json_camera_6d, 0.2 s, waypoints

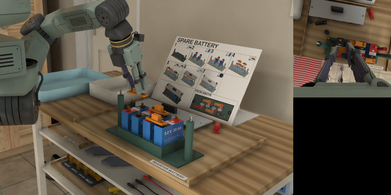R -32 -38 1036, 24 77 60, 79 20 -58, 27. Base. Camera 471, 2 -95 -31
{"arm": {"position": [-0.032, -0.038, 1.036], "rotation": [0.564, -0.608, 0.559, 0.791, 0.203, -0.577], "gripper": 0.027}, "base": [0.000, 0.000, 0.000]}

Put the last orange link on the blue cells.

{"arm": {"position": [-0.041, -0.027, 1.022], "rotation": [0.655, -0.579, 0.485, 0.703, 0.232, -0.672], "gripper": 0.015}, "base": [0.000, 0.000, 0.000]}
